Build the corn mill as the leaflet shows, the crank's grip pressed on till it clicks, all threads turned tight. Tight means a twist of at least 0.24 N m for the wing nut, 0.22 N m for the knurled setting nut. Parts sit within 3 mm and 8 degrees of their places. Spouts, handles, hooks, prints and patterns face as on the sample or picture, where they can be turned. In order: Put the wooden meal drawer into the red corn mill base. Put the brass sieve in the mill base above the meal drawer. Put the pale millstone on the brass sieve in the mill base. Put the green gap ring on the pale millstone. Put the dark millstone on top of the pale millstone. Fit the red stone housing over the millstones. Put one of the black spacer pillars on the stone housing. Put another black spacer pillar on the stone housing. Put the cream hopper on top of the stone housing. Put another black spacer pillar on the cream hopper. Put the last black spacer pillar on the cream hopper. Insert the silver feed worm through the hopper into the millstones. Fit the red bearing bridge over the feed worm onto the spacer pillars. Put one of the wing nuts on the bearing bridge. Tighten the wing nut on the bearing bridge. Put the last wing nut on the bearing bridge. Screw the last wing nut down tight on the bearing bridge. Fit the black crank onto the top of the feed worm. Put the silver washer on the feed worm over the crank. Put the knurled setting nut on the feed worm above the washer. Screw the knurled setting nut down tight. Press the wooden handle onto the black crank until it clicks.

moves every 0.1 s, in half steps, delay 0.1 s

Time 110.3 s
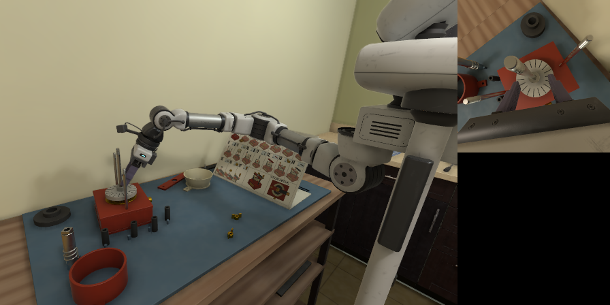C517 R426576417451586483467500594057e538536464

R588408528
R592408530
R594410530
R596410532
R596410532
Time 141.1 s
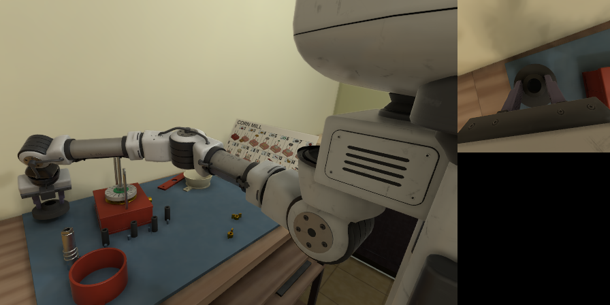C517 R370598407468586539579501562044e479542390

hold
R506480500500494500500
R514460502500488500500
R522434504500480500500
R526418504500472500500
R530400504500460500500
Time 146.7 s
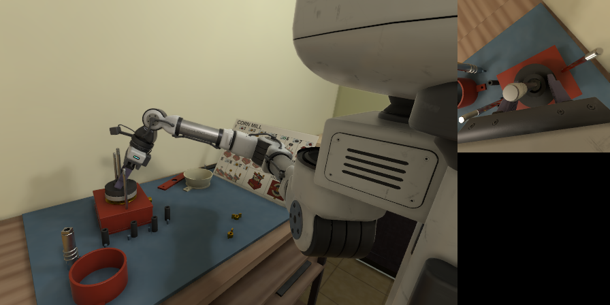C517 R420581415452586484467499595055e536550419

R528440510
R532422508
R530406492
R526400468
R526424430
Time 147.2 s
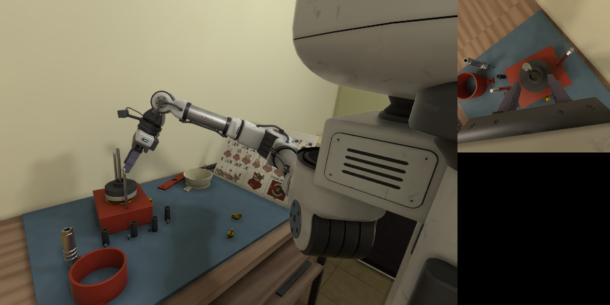C517 R427563415452586484467499595055e541540419

R530460398500498502500
R532490378498496506500
R532506374496492510500
R532526376494490512500
R530546382492490514500
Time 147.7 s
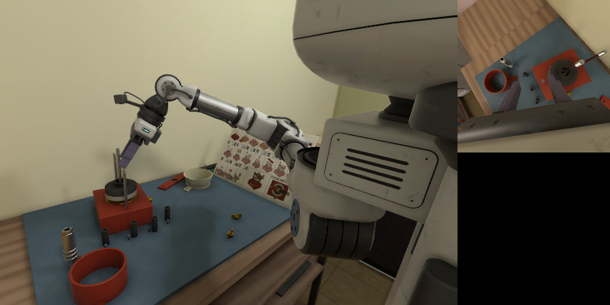C517 R435557389449584482464498593055e548539419

R528566390492488514500
R524580400492488516500
R522592410492488516500e522590496
R520596418492488514500e522592494
R518586430492490512500
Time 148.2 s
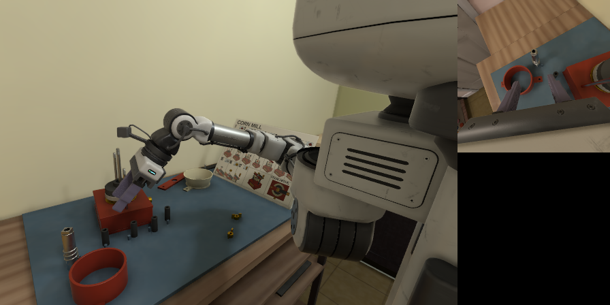C517 R441575363440575471456499590055e555557419

R514574444494494508500
R510552462496496504500
R508538472498496502500
R504520486
R502508494
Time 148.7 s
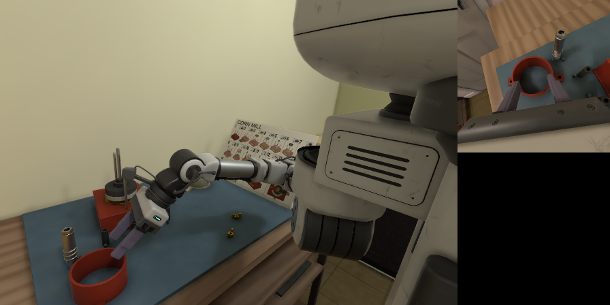C517 R445590352438570465451500587055e557568417

R500502500
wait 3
R500500500500500500540
R500500500500500500540
R500500500500500500540
R500500500500500500540
R500500500500500500540
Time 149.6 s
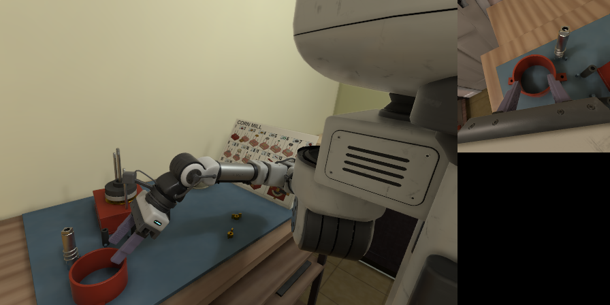C517 R445591352438570465451500587061e557568417

R500500500500500500540
R500500500500500500528
hold
hold
hold
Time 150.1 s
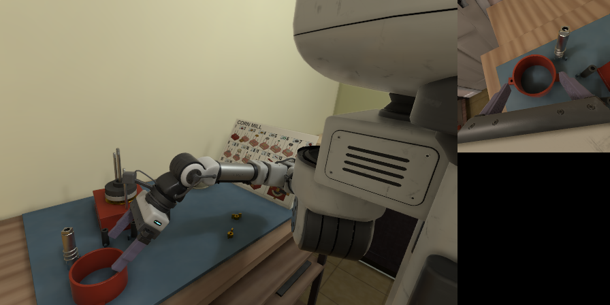C517 R445591352438570465451500587110e557568417

R500508500
R500522500
R498532500
R496534498
R490530494
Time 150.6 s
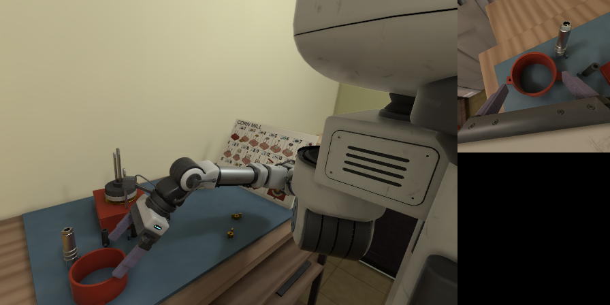C517 R444595352438570465451500587110e558571416

R482526488
R474518486
R470512484
R474506486
R480504488
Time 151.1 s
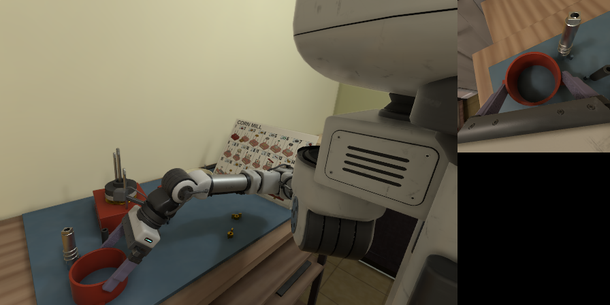C517 R439600348438570465451500587110e550573416

R488502494
hold
hold
hold
R500500500500500502460
R500500500500500502460
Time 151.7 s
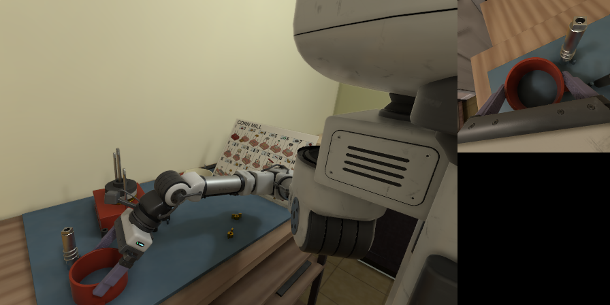C517 R437601347438570465451500587110e548574416

R500500500500500500460
hold
hold
R500500500500500500490
R500494500500500500490
R500486500500500500490
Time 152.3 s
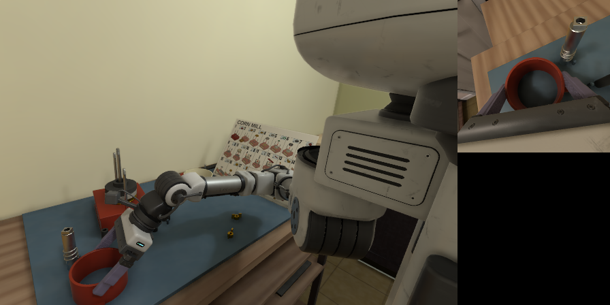C517 R437601347438570465451500587106e548574416

R500474500
R500466500500500500500
R502466500
R500476502
hold
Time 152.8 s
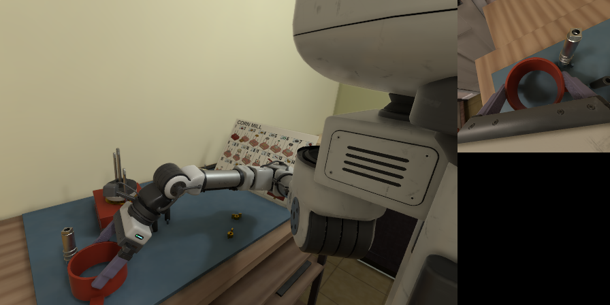C517 R437595347439571465451500587106e547570417

hold
hold
R500480508
R496460518500498500500
R494434532500496500500
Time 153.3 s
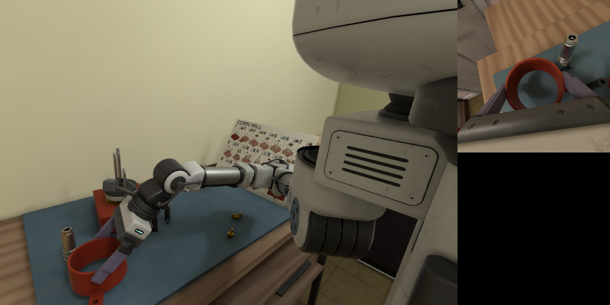C517 R436591349439571465451500587106e546568418

R492418538500496502500
R490400548500494502500
R488388552500494502500
R486380556500492502500
R486380558500492502500
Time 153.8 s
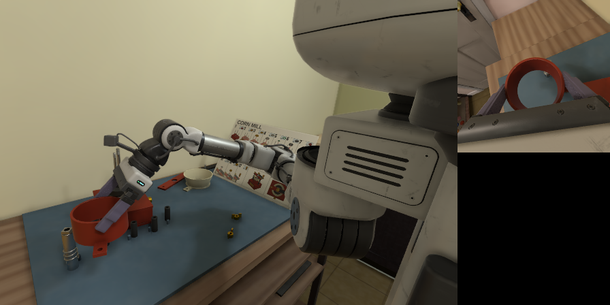C517 R434567361441571462446500584106e545555419

R484382564500490502500
R482390572500490502500
R478406588500492502500
R476426600500492502500
R472450614500492500500
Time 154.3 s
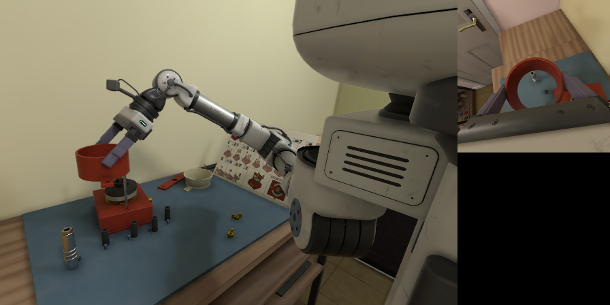C517 R428542380444571457439500579106e539545419

R470472620500492500500
R470496624500494502500
R472514620500496502500
R476536598500496500500
R482550570500498500500
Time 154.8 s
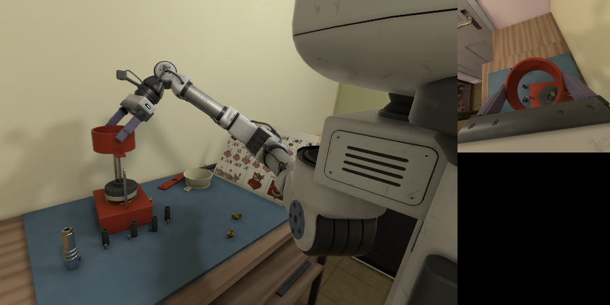C517 R421542409447571454434500575106e529544418

R490552538
R496540516
R500522502
R502508500
R502500500
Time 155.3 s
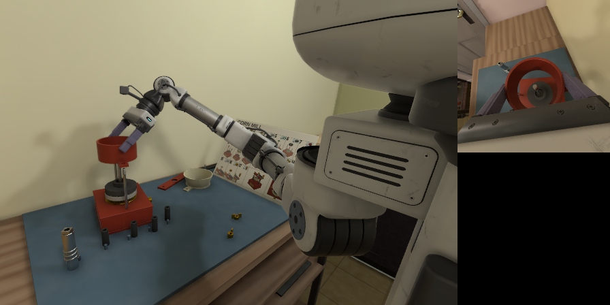C517 R419551415446571454434499575106e529549418

hold
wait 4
R502494498
hold
hold
hold
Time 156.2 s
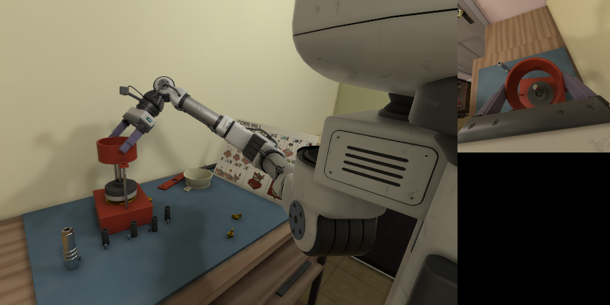C517 R420551414447571454434499575106e529549418

hold
R502498500
R502502500
R502506500
R502508500
R502508500
R502508500
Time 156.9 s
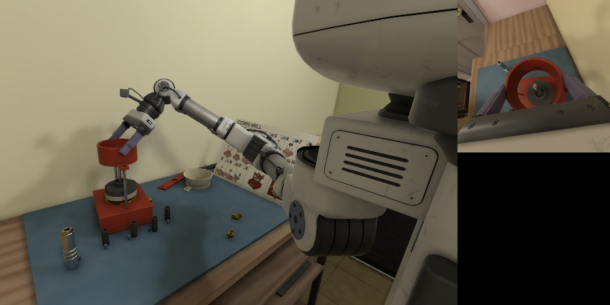C517 R420553414447571454434499575106e530550418

R500508500
R500508500
R502508500
R502508500
R502508500
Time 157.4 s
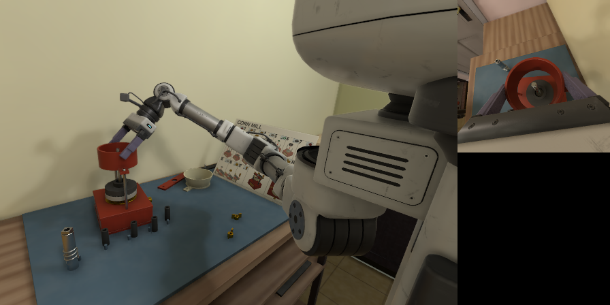C517 R420556414447571454434499575106e530552418

R502508500
hold
hold
hold
R502506500
R502520500
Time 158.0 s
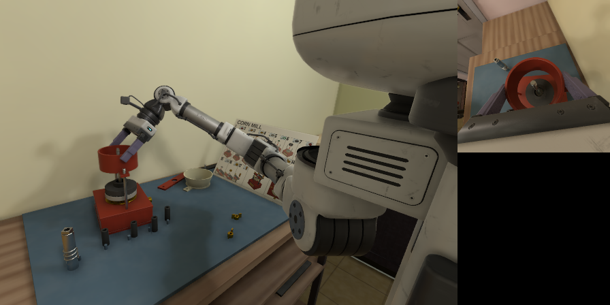C517 R420558414447571454434499575106e531553418

R502536500
R500544500
R500544500
R500538500
R502528500
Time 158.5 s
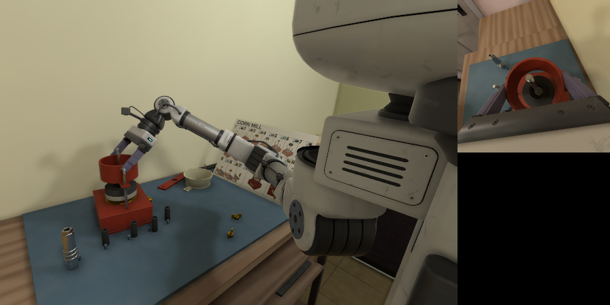C517 R420568415447571454434499575106e532559418

R502516500
R502508500
hold
R502498500
hold
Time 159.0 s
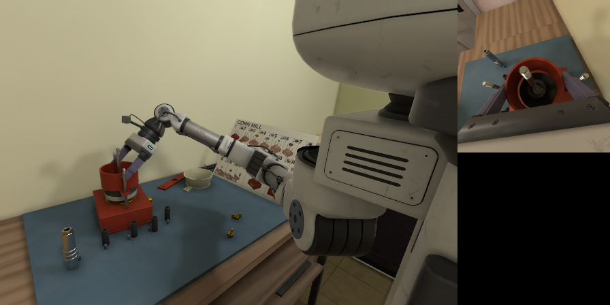C517 R420572415447571454434499575106e533561418

hold
R500498502
R500502502
R502506502
R502508500
R502504500
hold
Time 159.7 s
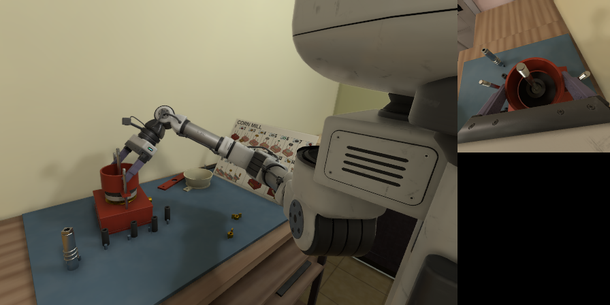C517 R420574415446571454434499575106e533562418

hold
R502506500
R502518500
R502530500
R500536500
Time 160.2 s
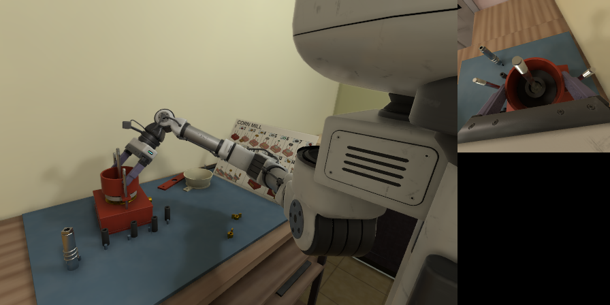C517 R420578415446571454434499575106e534565418

R500532500
R502526500
R502512500
R502504500
hold
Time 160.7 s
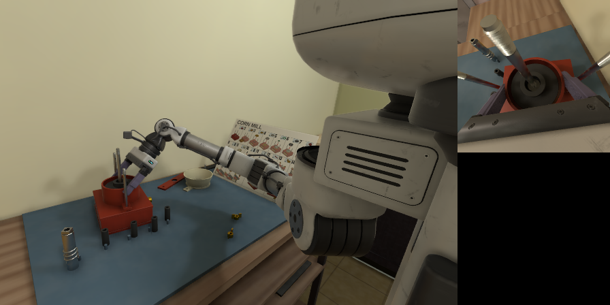C517 R420584415447571454434499575106e534568417

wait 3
R502494502
R510478508
R518458514
R528428524
R532406528
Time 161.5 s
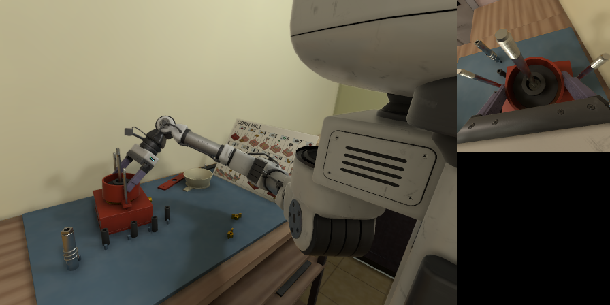C517 R421579416447570452433500574106e535565417

R532378522
R538360510
R560366476506500496500e522434508
R582396432510492490500
R598428396516472482500
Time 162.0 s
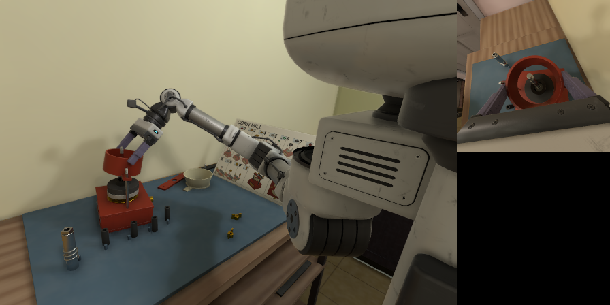C517 R427555414445573459436495577106e539553419

R604468382522454464500
R594494384528448450500
R586510398532454442500
R546532428542458450460e450402484
R500500502498502502460e500502500
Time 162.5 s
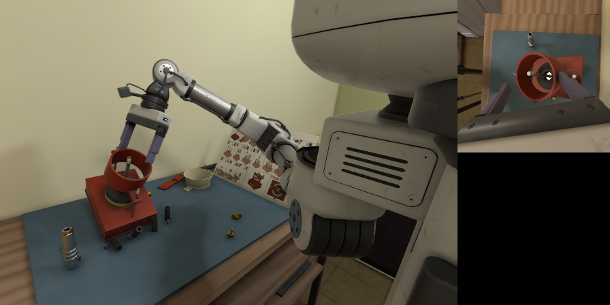C517 R444551391478594474412492546097e537535418

R484498524478516514460
R498498528478514508460
R516504486494496490460
R516508486496498490460
R514512494496498492460
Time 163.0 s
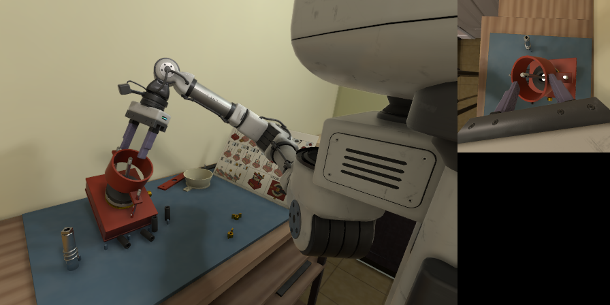C517 R440549393467589468416488553046e539540419

R512516500498498492460
R510514496498498492468
hold
hold
hold
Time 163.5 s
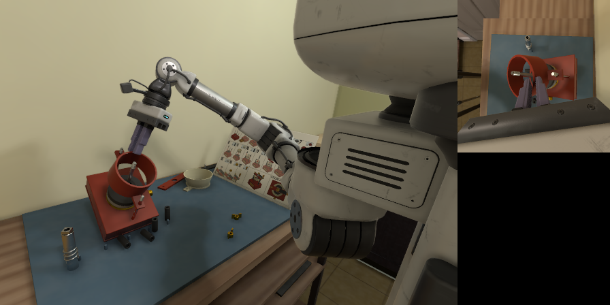C517 R441547394466588467417489555001e540540419

hold
hold
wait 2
R500528490498498494500
R500528492496498494500
R498526494494498492500
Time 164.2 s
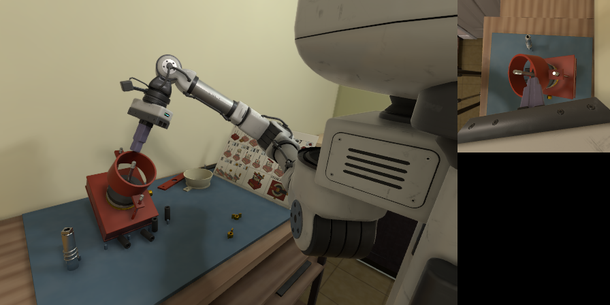C517 R442547394468589468416489554000e539539419

R496526496490498490500
R494524498486498488500
R492524500482498488500
R492524500482498488500
R494524500482498488500
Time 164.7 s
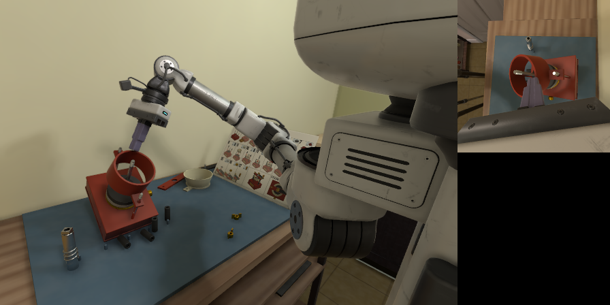C517 R440547396471587460416497554000e535540418

R494524498484498486500
R494524498484498486500
R494524498482498486500
R494524496482498488500
R494524496482498488500
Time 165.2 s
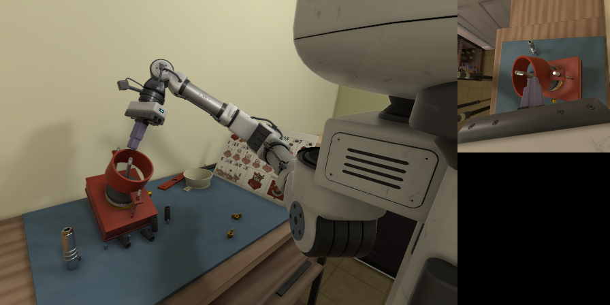C517 R438547399476583449416509554000e530541418

R496524494486498488500
R496524494488498490500e486504500
R500524490492498490500e494498500
R502522488494498492500
hold
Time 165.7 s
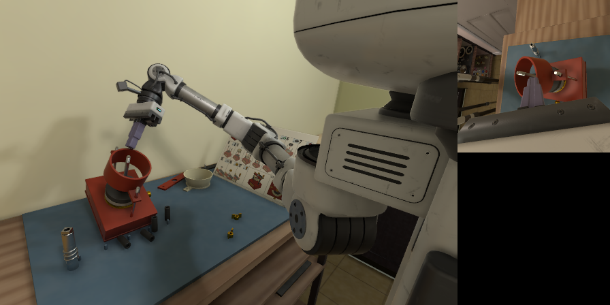C517 R436547401479579442417517553000e527540417

hold
hold
R504522486494498492500
R500522490490500490500
R496522494486504486500
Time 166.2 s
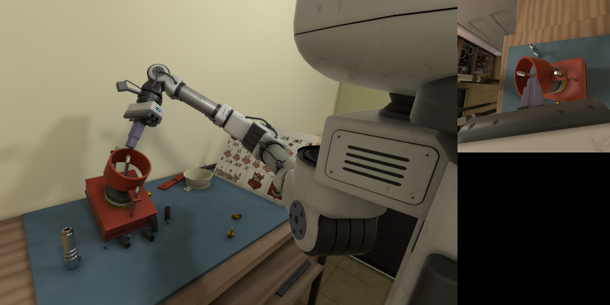C517 R436547401479578441417518553000e527540417

R494524496484506484500
R494524496484508484500
R496524496486508486500
R496524496488508488500
R496524498490508488500
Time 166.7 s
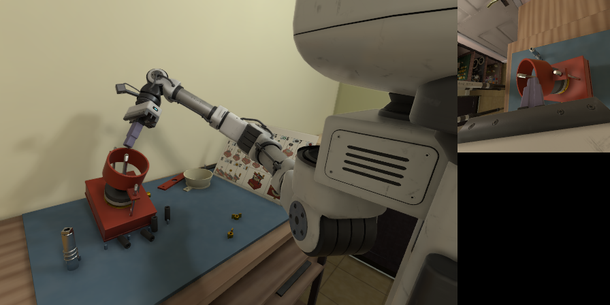C517 R433547404479572434423529557000e524541417

R494526496490508488500
R496526496490508488500
R496524494488508486500
R494526496488508486500
R494526494490508488500
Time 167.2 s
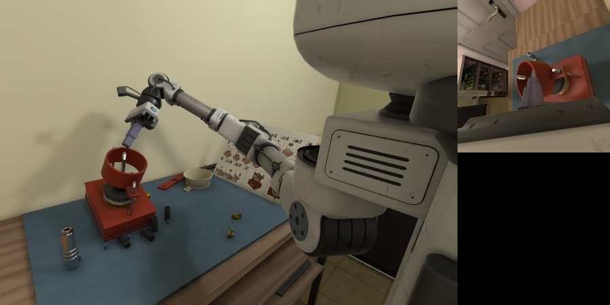C517 R430548407475568431430537562000e522542416

R496526494490506488500
R498526492492504488500
R500524490492502488500
R504524484496500490500
R506522482
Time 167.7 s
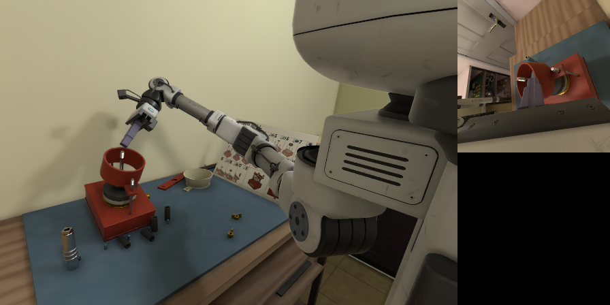C517 R428549410472565429437543564000e521543416

hold
hold
hold
R506522482496498492500
R502522486494500490500
R498524490492504488500
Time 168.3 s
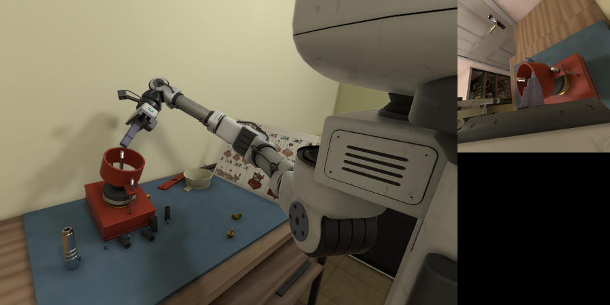C517 R427549410471565429438543565000e521543416

R496524492492506488500
R496526492494508488500
R496526492496508488500
R496526494496506486500
R496526492496504484500
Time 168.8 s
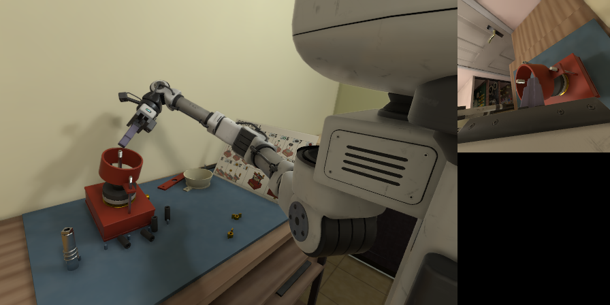C517 R424550413466563430446548569000e520543416

R496526492496504484500
R498526490496504486500
R498526490496502486500
R498526488494500488500
R500524486494498488500
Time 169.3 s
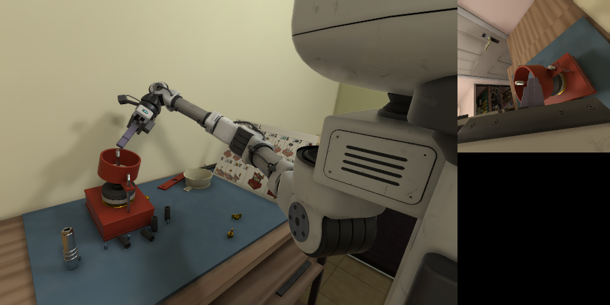C517 R421552417465564432454552572000e517542415

R502522484
hold
hold
hold
R508516476496494492500
R506518478
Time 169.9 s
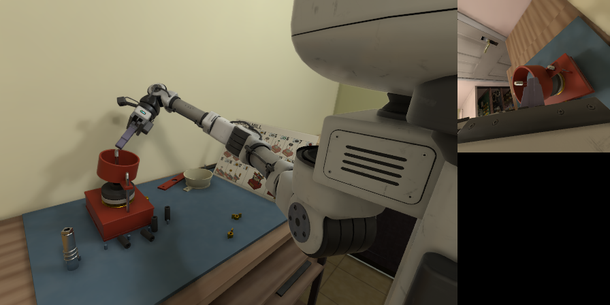C517 R420553418464564432456553573000e516542414

R504518482494494492500
R502520482494494490500
R502520482494494490500
R502520482494494490500
R502520482
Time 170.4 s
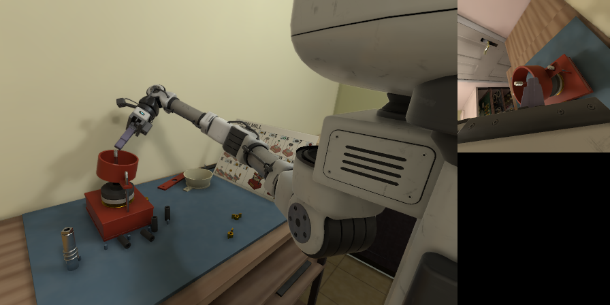C517 R418554420464564432458554573000e512542413

R502520482494494492500
R502518482494494492500
R504518482492494492500
R504518480492494490500
R502520480
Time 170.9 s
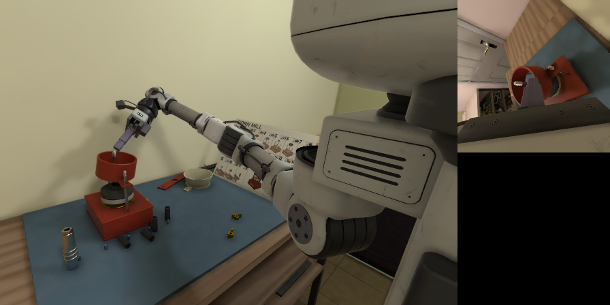C517 R416556422464563431459556572000e509542412

R500520482
R500522484496496492500
hold
hold
R498522484
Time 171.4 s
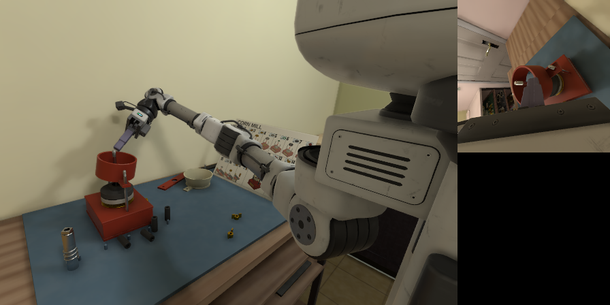C517 R417556422465562430460558571000e507542411

hold
R498524486
R498526486
R498528486
R498518492
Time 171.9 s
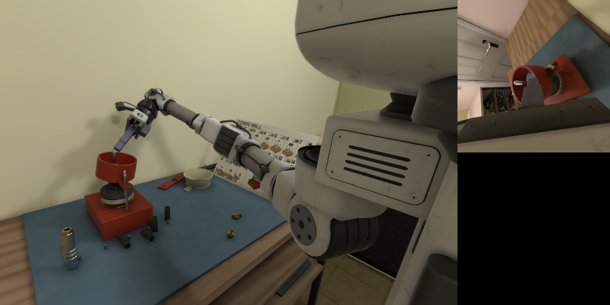C517 R416558421467562429460559570000e506543410

R502508502
R502506502
R500506500
R500504500
hold
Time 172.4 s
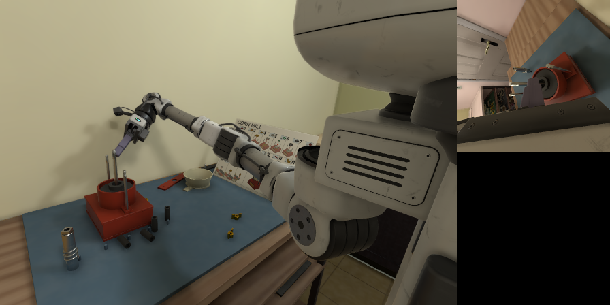C517 R416560420468562429460559570000e506544411

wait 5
R500502502
hold
hold
hold
R506482504500500500532
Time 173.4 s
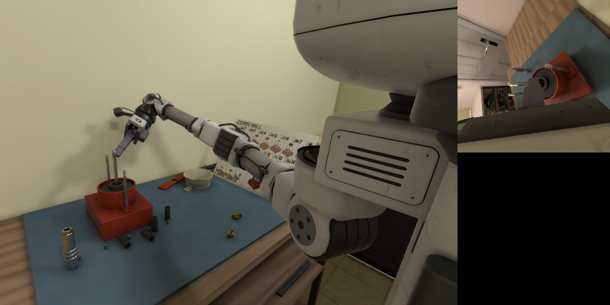C517 R416561421468562429460559570000e506544411

R516470506
R538482492508496496500
R560512472518492492500
R572546454534486488500
R574570446546480484500
